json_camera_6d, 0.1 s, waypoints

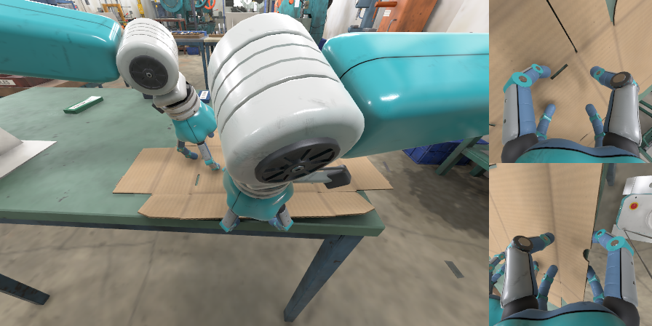R 15 62 295, -1 43 90, -69 65 -32, 68, tips 0 -40 123, 41 0 124, 0 42 123, -40 0 123. L -72 -33 414, 23 48 85, -23 -82 52, 78, tips 0 46 123, 46 0 123, 0 -46 123, -46 0 123. Base. Head 0 40. Camera 269, 0 -77 -64
{"right": {"position": [0.015, 0.062, 0.295], "rotation": [0.719, 0.628, -0.296, -0.695, 0.646, -0.317], "gripper": 0.068, "thumb": [0.000, -0.040, 0.123], "index": [0.041, 0.000, 0.124], "middle": [0.000, 0.042, 0.123], "ring": [-0.040, 0.000, 0.123]}, "left": {"position": [-0.072, -0.033, 0.414], "rotation": [-0.947, 0.311, 0.077, -0.227, -0.821, 0.523], "gripper": 0.078, "thumb": [0.000, 0.046, 0.123], "index": [0.046, 0.000, 0.123], "middle": [0.000, -0.046, 0.123], "ring": [-0.046, 0.000, 0.123]}, "base": [0.000, 0.000, 0.000], "head": [-0.001, 0.697]}

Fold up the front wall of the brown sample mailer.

{"right": {"position": [0.017, 0.051, 0.295], "rotation": [0.718, 0.629, -0.297, -0.696, 0.644, -0.317], "gripper": 0.065, "thumb": [0.000, -0.040, 0.123], "index": [0.039, 0.000, 0.123], "middle": [0.000, 0.038, 0.122], "ring": [-0.040, 0.000, 0.123]}, "left": {"position": [-0.073, -0.020, 0.424], "rotation": [-0.949, 0.304, 0.088, -0.218, -0.829, 0.515], "gripper": 0.100, "thumb": [0.000, 0.046, 0.123], "index": [0.049, 0.000, 0.124], "middle": [0.000, -0.068, 0.122], "ring": [-0.046, 0.000, 0.123]}, "base": [0.000, 0.000, 0.000], "head": [-0.007, 0.697]}
